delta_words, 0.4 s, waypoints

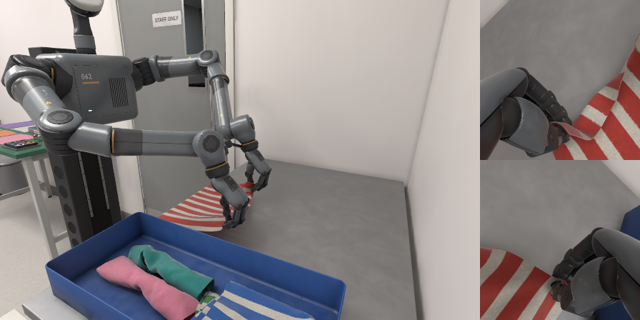R -31 395 645, -24 96 13, 85 27 -46, 0, tips 17 46 120, 24 56 124, 6 56 124, -13 52 121. L 45 401 866, -24 96 13, -84 -27 46, 0, tips 15 -42 122, 24 -53 124, 6 -54 125, -13 -48 121. Base. Camera 1260, 0 32 95, 100 0 0

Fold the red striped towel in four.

R right 0t502510495i499489496m500497498r500500500 L right 0 open 1t505479491i499511495m500507497r500500500 B601500498
